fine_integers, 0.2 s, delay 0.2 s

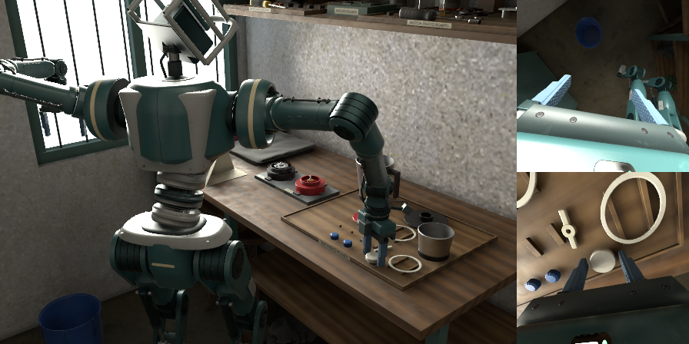R 42 -528 29, 0 0 -100, -80 -60 0, 56. L 195 476 285, -1 0 -100, 17 -99 0, 110. Base. Camera -1211 -536 779, 90 23 -38, 24 -97 -3
4152,-52824,2916,-28049,14117,18,5603,19550,47553,28489,-31260,-2687,103,11000,0,0,0

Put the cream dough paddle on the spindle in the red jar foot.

4389,-52893,4784,-28862,12378,14,5603,19549,47554,28488,-31260,-2687,104,11000,-4,-18,-1
